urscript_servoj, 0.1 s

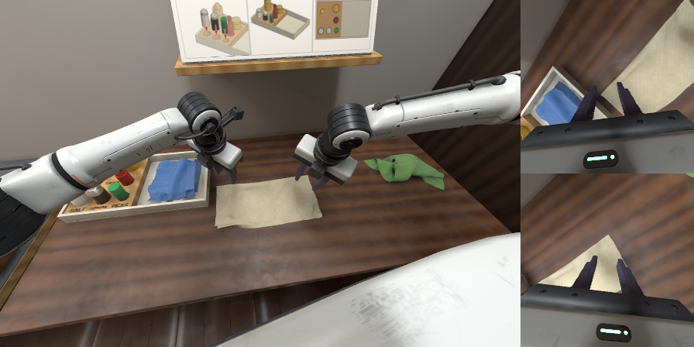R joints 109 60 -122 127 69 -69 123, 432 -270 869, 31 -7 -95, -76 -62 -20, 47. L joints 78 7 -81 79 -115 84 20, 534 -48 869, 25 -11 -96, -77 -63 -13, 47. Torso joints 336. Base. Head -19 49. Camera 144 -25 1303, 62 -21 -75, -32 -95 0
servoj([1.9062, 1.0552, -2.1291, 2.2234, 1.2096, -1.2080, 2.1433]) # right
rq_move(161) # right
servoj([1.3567, 0.1144, -1.4191, 1.3848, -2.0127, 1.4690, 0.3435]) # left
rq_move(162) # left
set_torso([0.336])
set_base([0.000, 0.000, 0.0000])
set_head([-0.3285, 0.8497])

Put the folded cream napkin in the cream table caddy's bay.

servoj([1.9180, 1.0556, -2.1501, 2.2806, 1.1629, -1.2174, 2.0700]) # right
servoj([1.3481, 0.1040, -1.4106, 1.3936, -2.0370, 1.4875, 0.4902]) # left
set_torso([0.335])
set_base([0.000, 0.000, 0.0004])
set_head([-0.3265, 0.8497])
